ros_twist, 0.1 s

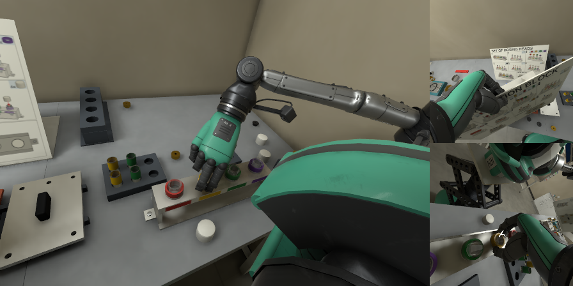R 285 -296 83, 14 9 -99, -40 92 3, 31, tips 15 23 124, 24 69 125, 6 69 125, -10 43 56, -22 42 50. L 490 179 448, -11 -33 -94, -99 -8 14, 0, tips 15 -37 124, 21 -48 125, 4 -49 123, -13 -47 121, -28 -49 109. Base. Head -52 32. Camera 158 -71 391, 39 -67 -63, -77 -62 18

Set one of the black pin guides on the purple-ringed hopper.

right_twist: {linear: {x: 0.000, y: 0.000, z: 0.000}, angular: {x: 0.00, y: 0.00, z: 0.00}}
right_gripper: {position: 0.032}
right_thumb: {thumb_x: -0.001, thumb_y: -0.014, thumb_z: 0.001}
right_index: {index_x: 0.002, index_y: 0.017, index_z: 0.000}
right_middle: {middle_x: 0.000, middle_y: 0.017, middle_z: 0.001}
right_ring: {ring_x: 0.000, ring_y: 0.000, ring_z: 0.000}
right_little: {little_x: 0.000, little_y: 0.000, little_z: 0.000}
left_twist: {linear: {x: 0.000, y: 0.000, z: 0.000}, angular: {x: 0.00, y: 0.00, z: 0.00}}
left_gripper: {position: 0.000}
left_thumb: {thumb_x: 0.000, thumb_y: 0.000, thumb_z: 0.000}
left_index: {index_x: 0.000, index_y: 0.000, index_z: 0.000}
left_middle: {middle_x: 0.000, middle_y: 0.000, middle_z: 0.000}
left_ring: {ring_x: 0.000, ring_y: 0.000, ring_z: 0.000}
left_little: {little_x: 0.000, little_y: 0.000, little_z: 0.000}
cmd_vel: {linear: {x: 0.000, y: 0.000}, angular: {z: 0.00}}
head: {pan: 0.00, tilt: 0.00}
